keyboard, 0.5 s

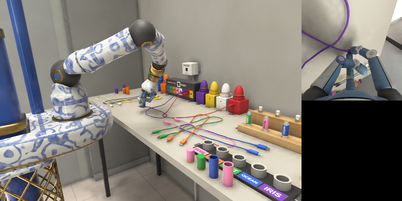R -64 323 1118, -41 90 13, -85 -43 31, 16, tips 0 28 102, 9 -1 144, -10 -1 144. Base. Camera 360, -2 26 97, 100 7 0

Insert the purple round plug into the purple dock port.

> d28 r36 s2 e17 l1 z3
